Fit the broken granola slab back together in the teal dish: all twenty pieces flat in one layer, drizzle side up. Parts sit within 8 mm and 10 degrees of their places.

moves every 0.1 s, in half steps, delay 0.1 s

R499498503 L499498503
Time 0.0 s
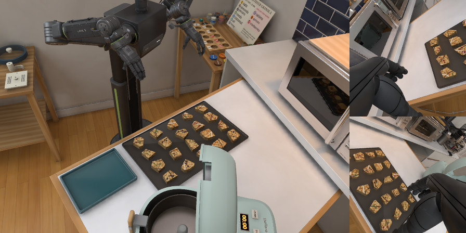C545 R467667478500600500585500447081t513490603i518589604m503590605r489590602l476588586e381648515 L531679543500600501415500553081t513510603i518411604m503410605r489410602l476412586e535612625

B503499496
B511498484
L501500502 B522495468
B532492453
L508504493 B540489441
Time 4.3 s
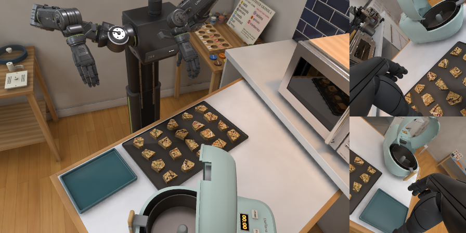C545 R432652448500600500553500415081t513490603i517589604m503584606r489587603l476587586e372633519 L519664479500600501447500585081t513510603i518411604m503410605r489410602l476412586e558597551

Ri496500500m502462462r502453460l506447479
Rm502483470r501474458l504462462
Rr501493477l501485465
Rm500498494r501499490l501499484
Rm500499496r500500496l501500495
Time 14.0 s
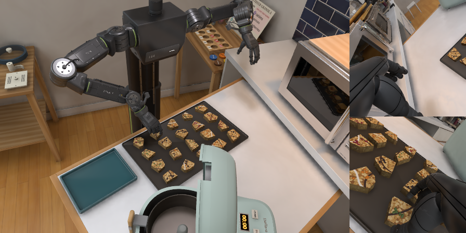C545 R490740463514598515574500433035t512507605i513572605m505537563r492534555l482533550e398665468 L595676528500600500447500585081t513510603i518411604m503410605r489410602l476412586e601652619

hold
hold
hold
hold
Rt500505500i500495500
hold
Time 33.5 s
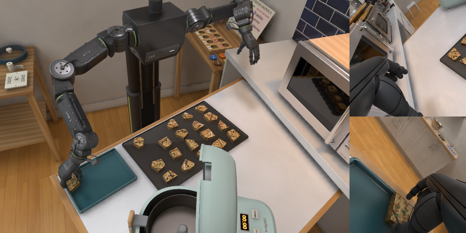C545 R411741391498600500423499437031t513509604i513570605m505536560r491535552l482533547e397667469 L595676528500600500447500585081t513510603i518411604m503410605r489410602l476412586e601652619

R546458524497466499500m500500501r500500502l500500501
R572468537496448498500m500500501l500500501
R600478548497430495500l500500501
R625486559499414494500r500499501l501500501
R640490566498402492500l501500501
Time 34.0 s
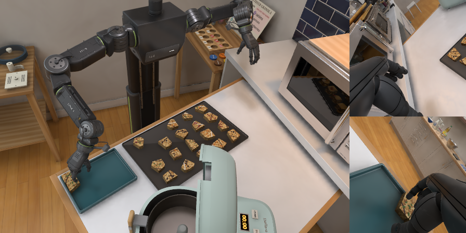C545 R423734397500600498445498416032t513509604i513570605m505537562r491535554l482533548e391664473 L595676528500600500447500585081t513510603i518411604m503410605r489410602l476412586e601652619

R649492573499394491500l500500501
R653492575499392491500r500500501l500500501e491494505
R653494575501390490500e502494496
R653494573501390490500e518496483
R653498573504390491500e530496471
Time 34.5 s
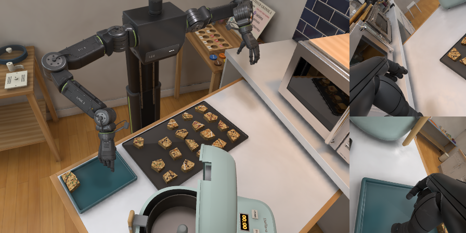C545 R450733409505600499506499400032t513509604i513570605m505537562r492534556l482533550e389664476 L595676528500600500447500585081t513510603i518411604m503410605r489410602l476412586e601652619

R653498573504392491500
R655500572506392490500
R655502572507392492500
R654502570507390492500
R656502569506390494500
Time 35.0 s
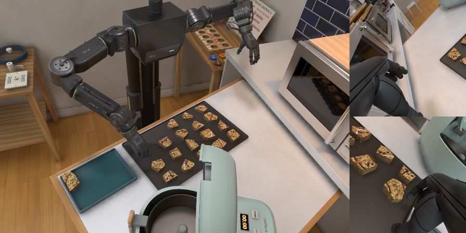C545 R480733423507599508572501430032t513509604i513570605m505537562r492534556l482533550e397663468 L595676528500600500447500585081t513510603i518411604m503410605r489410602l476412586e601652619

R657504571508392493500
R660506571509392495500e650534443
R661508573510392497500e667542453
R652508571508396498500e680544467
R639510567508404498500e681546485
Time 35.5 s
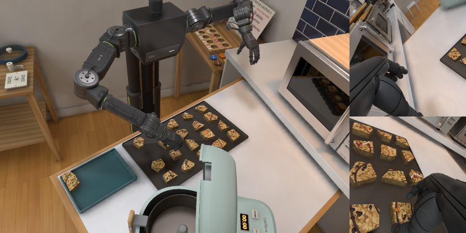C545 R513735438498598517600501504032t513509604i513570605m505537562r492534556l482533550e423668456 L595676528500600500447500585081t513510603i518411604m503410605r489410602l476412586e601653619

R615508558506420499500e664536499
R587508546504438500500
R556506532502458499500
R529502518
hold
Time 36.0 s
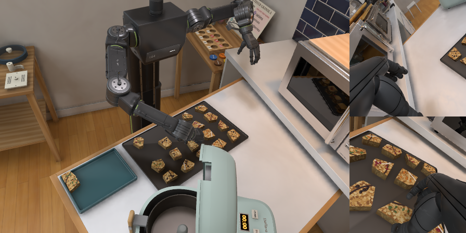C545 R533737447489598518587500550032t513509604i513570605m505537562r492534556l482533550e453675455 L595676528500600500447500585081t513510603i518411604m503410605r489410602l476412586e601653619

R502500503
R498500501500500500500
hold
hold
hold
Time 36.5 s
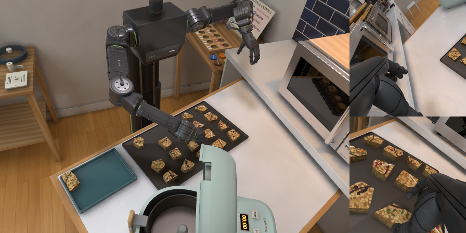C545 R534737448489598518586500552032t513509604i513570605m505537562r492534556l482533550e455675456 L595676528500600500447500585081t513510603i518411604m503410605r489410602l476412586e601653619

hold
hold
R496500500
R495500499
hold
R496498500
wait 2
R497510502t500502500i500498500
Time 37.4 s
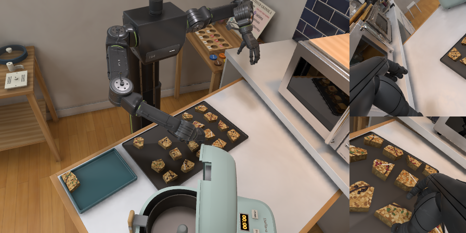C545 R534737447489598518586500552032t513509604i513570605m505537562r492534556l482533550e455675456 L595676528500600500447500585081t513510603i518411604m503410605r489410602l476412586e601653619

R497524502500502500500t500505500i500495500r500500499
R497534502t500502500i500498500r500499500
R497536502t500504500i500496500r500500499
R497526502t500499500i500501500r500500501
Rr500501500
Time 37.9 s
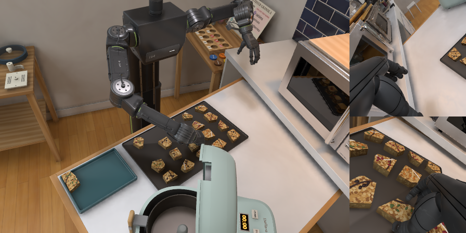C545 R534742447489598518586500551026t513513604i513566605m505537562r492534555l482533550e456678456 L595676528500600500447500585081t513510603i518411604m503410605r489410602l476412586e601653619

Rr500500501
R498500501
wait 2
Rt500503500i500497500r500500499
Rt500505500i500495500
Rt500505500
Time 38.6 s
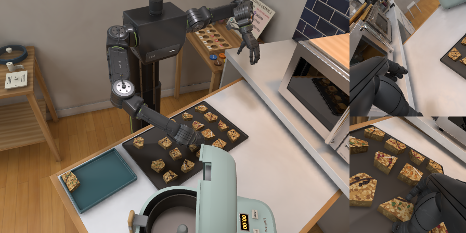C545 R534744447489598518586500551026t513512604i513566605m505537562r492534556l482533550e456679457 L595676528500600500447500585081t513510603i518411604m503410605r489410602l476412586e601653619

Rt500505500i500495500
Rt500504500i500495500
Rt500501500i499500500
Rt500503499i500496499
Rt500507499i501493499m500500497r500500498l500500498
R497496502l501500498
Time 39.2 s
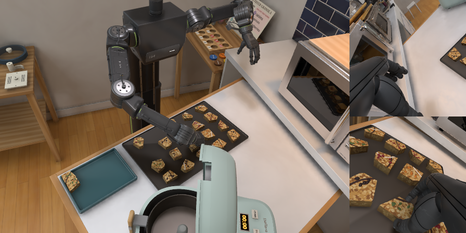C545 R534744447489598518586500551020t513516604i512562605m505537562r492534555l482533550e456679457 L595676528500600500447500585081t513510603i518411604m503410605r489410602l476412586e601653619

R497480502t501508499i501493499r500500497
R494462501i501492499m500500497l501500498
R481450495500506500500r500500498
R462450490500512500500t500508499m500500497r500500498l500500498e453466486
R430460478500522500500
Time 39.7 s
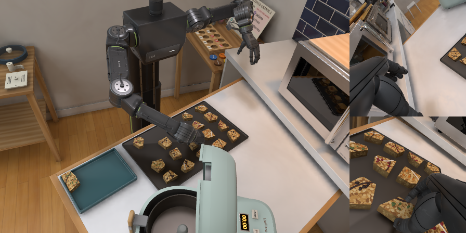C545 R533739447489598518586500550019t513517604i513561606m505537558r492534552l482533547e454677456 L595676528500600500447500585081t513510603i518411604m503410605r489410602l476412586e601653619

R401474470500530500500m500500498r500500498l500500498
R370484460500540500500
R349490451502548499500e350482513
R336492449502552499500e342476527
R331494448502554499500i500492498m500501499r500501499l500501499
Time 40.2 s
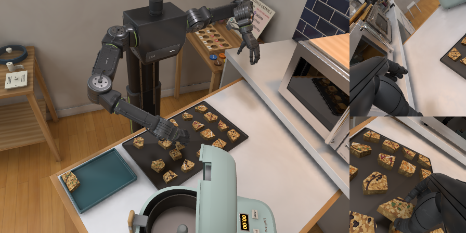C545 R515734441493598519595500531019t512517605i513561606m505537555r492534550l482533544e432672455 L595676528500600500447500585081t513510603i518411604m503410605r489410602l476412586e601653619

R331496448502554499500
R331496448501554502500
R331498448501554502500
R331500448501554502500t501508499i501493499r500501499
R331500448500554500500
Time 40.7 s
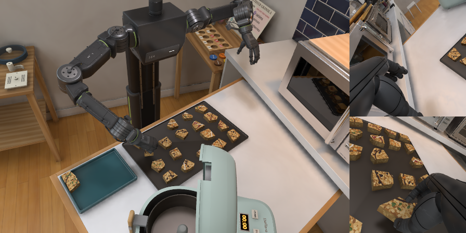C545 R482733430502598521600500494019t512517605i512560605m505538554r492534549l482534544e403668465 L595676528500600500447500585081t513510603i518411604m503410605r489410602l476412586e601653619

R333502447500554500500
R331504448500554500500
R331504448501554502500
R331506448501554502500
R334506449501554502500
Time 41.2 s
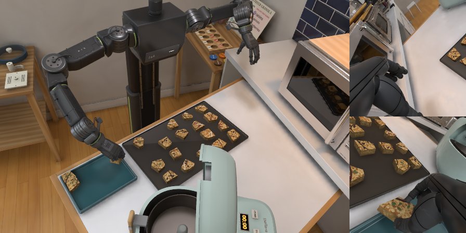C545 R449734419510598519591500458019t513518605i513561605m505538554r492535548l482534544e387665478 L595676528500600500447500585081t513510603i518411604m503410605r489410602l476412586e601653619

R345508452498550501500
R364508457498546501500
R393506467498536501500
R420506477498526501500
R453504486498516501500
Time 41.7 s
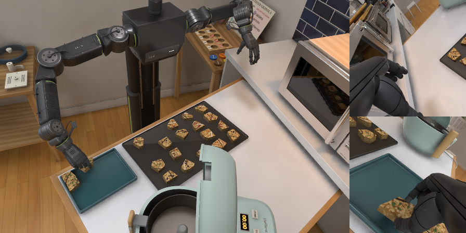C545 R419736409515598515572500430019t513518605i513561605m505538554r492535548l482534544e382664484 L594676528500600500447500585081t513510603i518411604m503410605r489410602l476412586e601653619

hold
hold
hold
R499498503
hold
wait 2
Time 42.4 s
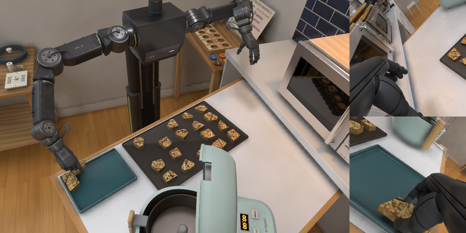C545 R413736407516598514567500425019t513518605i513561605m505538554r492535548l482534544e381664484 L595676528500600500447500585081t513510603i518411604m503410605r489410602l476412586e601653619

R502498503
R503496505
hold
hold
R502498503
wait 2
R501500502
R501504502498500501500
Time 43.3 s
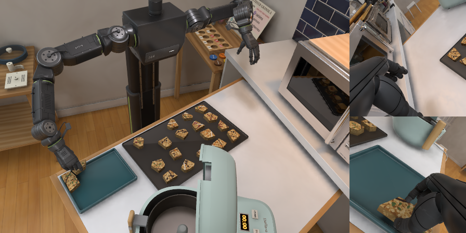C545 R414736407516598514567500425019t513518605i513561605m505538554r492535548l482534544e381663484 L595676528500600500447500585081t513510603i518411604m503410605r489410602l476412586e601653619

R501516502
R499528503
R495532503
R490528503
R490518503
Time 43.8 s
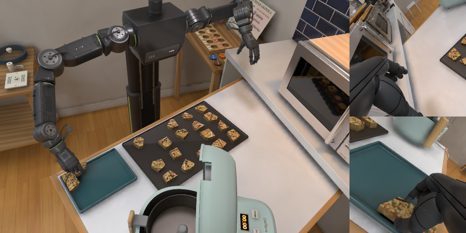C545 R414741407516598513567499426019t513518605i513561605m505538554r492535548l482534544e382664483 L595676528500600500447500585081t513510603i518411604m503410605r489410602l476412586e601653619

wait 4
Rt500504499i500496499
Rt500499500i500499500
Ri500501500
Rt500498500i500502500
Rt500498500i500502500
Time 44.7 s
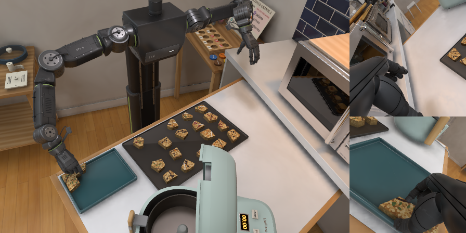C545 R413742407515598513567499425021t513517605i512562606m505538554r492535548l482534544e383665482 L595676528500600500447500585081t513510603i518411604m503410605r489410602l476412586e601653619

Rt500497500i500502500
Rt500497500i500502500
Rm500499502r500500501l500500501
Rt500499500m500499504l500500503
Rm500499506r500499505l500499503
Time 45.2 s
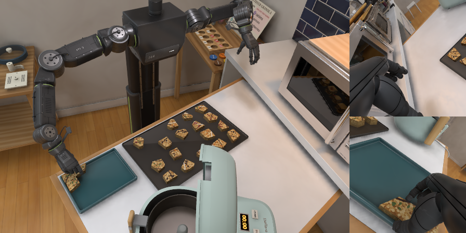C545 R413742407515598513567499425026t512513605i512565605m505537555r492535548l482534544e383665482 L595676528500600500447500585081t513510603i518411604m503410605r489410602l476412586e601653619

R501492502m500500505l501498503
R499478503m500500504r500499503l501498503
R509464504500496500500r500500502
R525454506498492501500
R554456510497486502500m500500501r500500502
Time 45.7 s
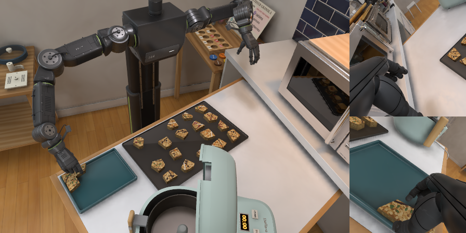C545 R413739407515598513567499426026t512513605i512566605m505536562r492534553l483532549e382664483 L594676528500600500447500585081t513510603i518411604m503410605r489410602l476412586e601653619

R584464513495480503500l500501501
R614476517494472506500
R641482520492464507500
R659488523492458507500
R667492525490456506500
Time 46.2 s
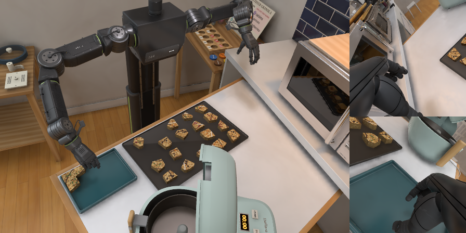C545 R432734410510599512579500439026t512513605i512566605m505536562r492534555l482533550e383664482 L595676528500600500447500585081t513510603i518411604m503410605r489410602l476412586e601652619

R670496526490456506500
R670500526489456504500e566520438
R670504526489456504500
R670508526489456504500
R663510525489458504500
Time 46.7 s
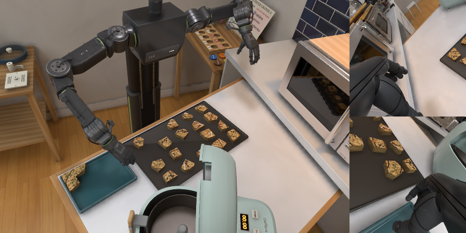C545 R466734414503600507594500465026t512513605i512566605m505536562r492534555l482533550e394668472 L595676528500600500447500585081t513510603i518411604m503410605r489410602l476412586e601653619

R650512524489462502500
R625514520491468501500
R595514516493476500500e572512465
R563510512496484500500e551508477
R535504508496490500500
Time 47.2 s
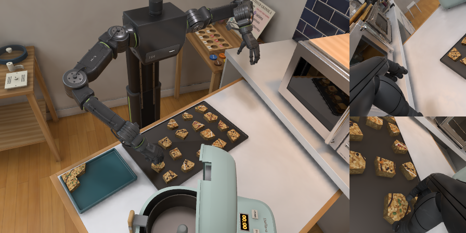C545 R492737418500600501599500488026t512513605i512566605m505536562r492534555l482533550e411673461 L595676528500600500447500585081t513510603i518411604m503410605r489410602l476412586e601653619

hold
hold
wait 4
R497500502
R496500500
hold
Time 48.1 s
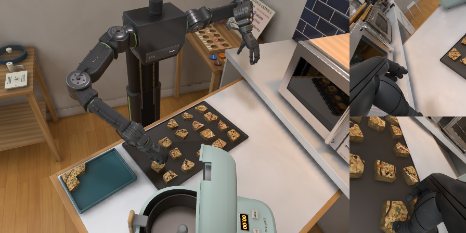C545 R495737418500600500600500491026t512513605i512566605m505536562r492534555l482533550e414673460 L595676528500600500447500585081t513510603i518411604m503410605r489410602l476412586e601653619

hold
hold
hold
R499502503t500495500i500505500
R499504503500502500500t500489500i500511500
R499508503t500489500i500511500
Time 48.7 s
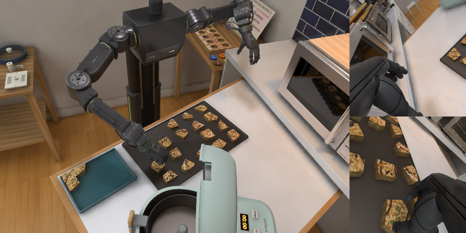C545 R495738418500600500600500491029t512511605i512568606m505536562r492534555l482533550e414673460 L595676528500600500447500585081t513510603i518411604m503410605r489410602l476412586e601653619

R499508503
R499510503
R498510501
R498510501
R498510501
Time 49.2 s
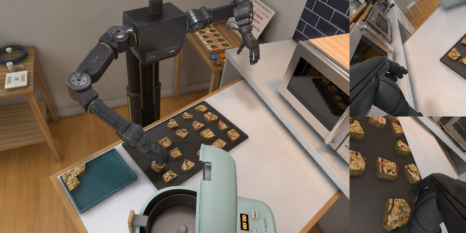C545 R495740418500600500600500490043t512501605i512577606m505536562r492534555l482533550e415674460 L595676528500600500447500585081t513510603i518411604m503410605r489410602l476412586e601653619

R498518501
R499524503
R499522503
hold
hold
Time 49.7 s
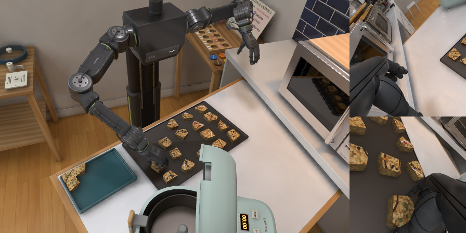C545 R495744418500600500600500490043t512501605i512577606m505536562r492534555l482533550e415676460 L595676528500600500447500585081t513510603i518411604m503410605r489410602l476412586e601653619

hold
hold
Rt500504500i500496500
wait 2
Rt500503500i500496500
Rt500503500i500496500
Rt500503500i500496500
Rt500501500i500499500
Rt501505500i501494500m500500498r500500499l500500499
R498488501t501506500i501493500m500500497r500500497l500500498
R498470501t501507500i501492500
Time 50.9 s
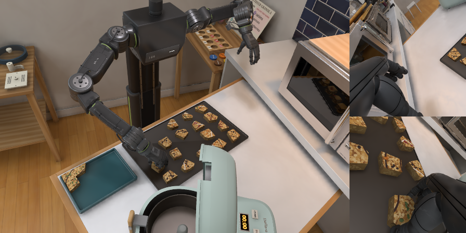C545 R495744418500600500600500490036t512506605i512572605m505536562r492534555l482533550e415676460 L595676528500600500447500585081t513510603i518411604m503410605r489410602l476412586e601653619

R491454501500506500500t500508500m500500497l501500498
R476448498500514500500m500500497r499500498l501500498
R451454491502532499500r499500498
R425466483502548499500m500500497r500500498l500500498
R398478476500568500500
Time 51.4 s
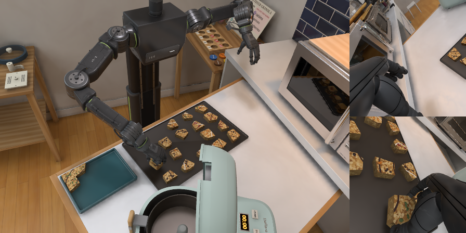C545 R492737417500600500599500483034t513507605i513570606m505537557r492534551l483533546e411672461 L595676528500600500447500585081t513510603i518411604m503410605r489410602l476412586e601653619

R374486471500582500500m500500498r500501498l500501499
R358492467500594500500
R351494466499600498500
R348498466500602500500
R348500466500604500500m500501499r500501499l500501499
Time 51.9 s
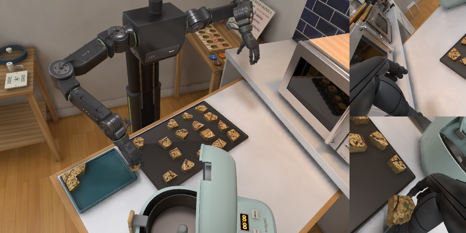C545 R471734412500600500580501440034t513507605i513570606m505537555r492535549l482534545e395667470 L595676528500600500447500585081t513510603i518411604m503410605r489410602l476412586e601653619

R347502464500604500500
R346504462500604500500
R353506463498600501500
R365510467498592501500
R387510473498576501500
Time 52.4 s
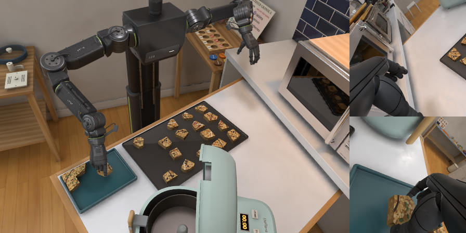C545 R442735404501600501522501402035t513507605i513570606m505538554r492536548l482535544e386665479 L595676528500600500447500585081t513510603i518411604m503410605r489410602l476412586e601653619

R412510480499560503500
R442508488499540503500
R467504496501524502500
hold
hold
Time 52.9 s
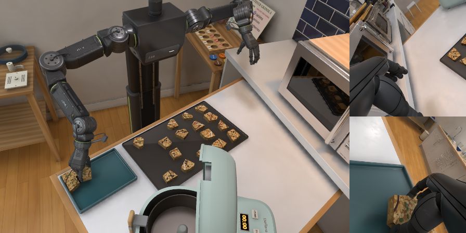C545 R422737399501600500477500403035t513507605i513570606m505538554r492536548l482535544e385665480 L595676528500600500447500585081t513510603i518411604m503410605r489410602l476412586e601653619

hold
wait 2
R500500500499500503500
R502504499498500504500
R503518501
R501530502
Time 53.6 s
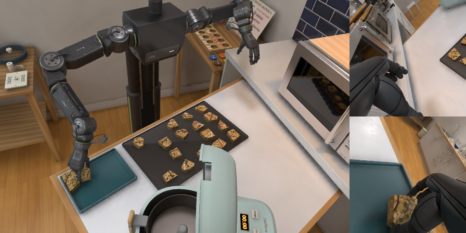C545 R421737399499600500474500403035t513507605i513570606m505538554r492536548l482535544e385665479 L595676528500600500447500585081t513510603i518411604m503410605r489410602l476412586e601653619

R497534502500498500500e509504488
R492530502500496500500
R491518501
hold
hold
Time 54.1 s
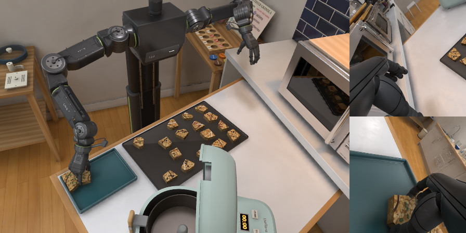C545 R421743399499600500475499403035t513507605i513570606m505538554r492536548l482535544e387666478 L595676528500600500447500585081t513510603i518411604m503410605r489410602l476412586e601653619

hold
Rt501506500i500495500
Rt500502500i500498500
Rt500499500i500501500
Rt500498500i500501500
Rt500498500i500502500
Rt500498500i500502500
R499496503
R499486503i500502500m500500502r500500501l500500501
R500472504500498500500m500499504r500498503
R505460509500490500500m500500505r500497503l501498503
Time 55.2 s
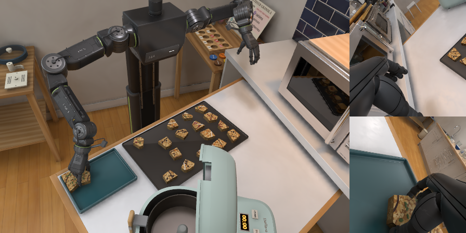C545 R420743399499600500476499403040t513503605i513574606m505538554r492536548l482535544e387666478 L595676528500600500447500585081t513510603i518411604m503410605r489410602l476412586e601653619

R511456515500476500500m500500505r500498503
R519464521500458500500m500500504l500499502
R526474529500440500500m500499503r500500502l500500501
R536484537500422500500r500500502l500499502
R541488543500408500500m500500501l500500501
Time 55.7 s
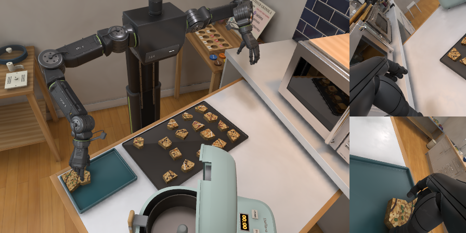C545 R422736401498600500490500401040t513503605i513575606m505537561r492533552l482533547e383664482 L595676528500600500447500585081t513510603i518411604m503410605r489410602l476412586e601653619

R546490547499400498500l500500501
R547490549499396498500r500501501l500500501
R549490548499394498500
R549490548499394498500l500500501
R548492546500394496500r500500501l500500501
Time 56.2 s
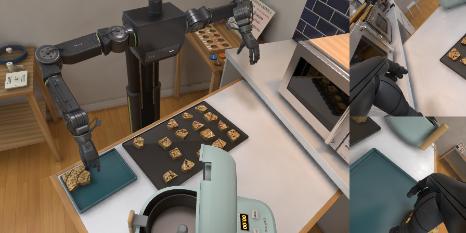C545 R431734410498600499557501418040t513503605i513575606m505537562r492533554l482532549e380662486 L595676528500600500447500585081t513510603i518411604m503410605r489410602l476412586e601653619

R550494547500394496500
R550494547500392496500
R552496549501392497500
R552496549502392499500
R552498549502394499500e543512450
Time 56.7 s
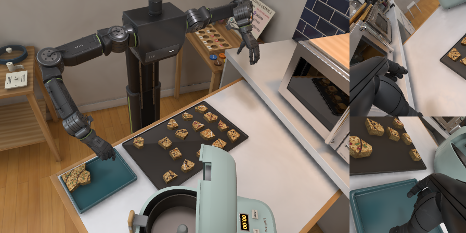C545 R441734419499600498597500476040t513503605i513575606m505537562r492533555l482532550e383663482 L595676528500600500447500585081t513510603i518411604m503410605r489410602l476412586e601653619

R551498551502394499500
R550498550502394499500
R548500551503392501500
R550502550503392501500
R550504550503394501500e572508444
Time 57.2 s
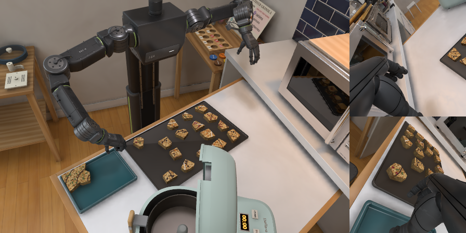C545 R451734428501600499589500546040t513503605i513575606m505537562r492533555l482532550e391666473 L595676528500600500447500585081t513510603i518411604m503410605r489410602l476412586e601653619

R550506550503396501500e578480443
R550506550501396502500e591448438
R547504549501396502500e605426439 Le500500500
R544504548499396503500e614422445
R541504546499396503500e615428456
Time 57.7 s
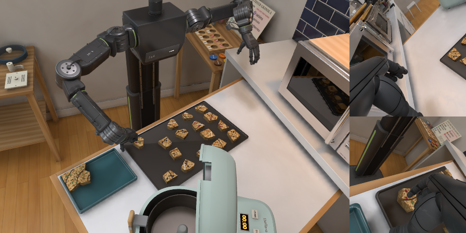C545 R461735438502600500536499593040t513503605i513575606m505537562r492533555l482532550e407662462 L595676528500600500447500585081t513510603i518411604m503410605r489410602l476412586e601653619

R539504542499402503500e613438467
R535506540499412503500e602454476
R528506532499430503500e579472484
R521506525501448502500e561484490
R512504516500468500500
